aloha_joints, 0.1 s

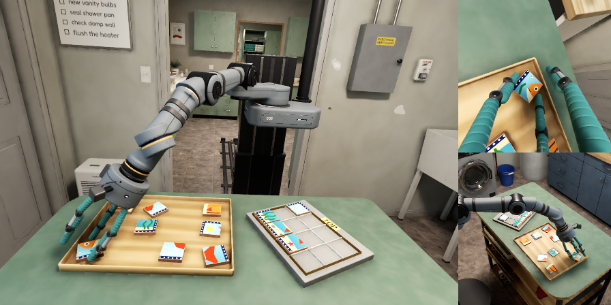R joints 68 -41 86 37 -52 40 150, 635 -536 36, 23 -54 -81, 32 -74 59, 66. Torso joints 869. Base. Camera 1117 -240 475, -93 6 -37, 4 100 6
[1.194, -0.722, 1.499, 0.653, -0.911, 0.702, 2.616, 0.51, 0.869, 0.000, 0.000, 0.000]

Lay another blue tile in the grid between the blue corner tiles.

[1.205, -0.736, 1.481, 0.666, -0.909, 0.707, 2.612, 0.49, 0.869, 0.000, 0.000, 0.000]
